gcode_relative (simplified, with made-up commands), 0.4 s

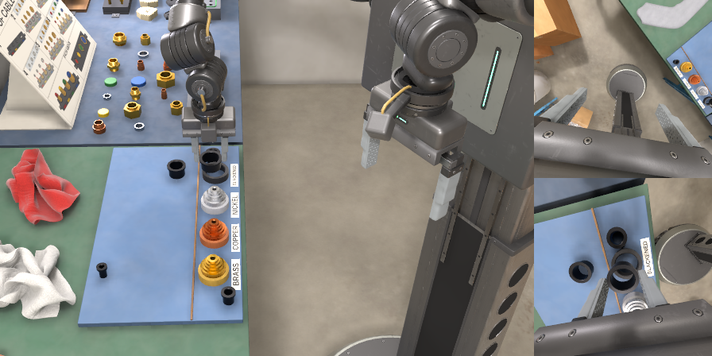R 272 -464 80, -4 -6 -100, -83 55 0, 49. L 362 135 465, 0 0 -100, 0 -100 0, 110. Camera 895 547 1020, -47 -60 -65, -80 60 2

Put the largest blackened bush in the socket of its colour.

T1 G91 G1 X-9.0 Y-2.1 Z-9.2 A0.0 B0.0 C0.0 S38.0
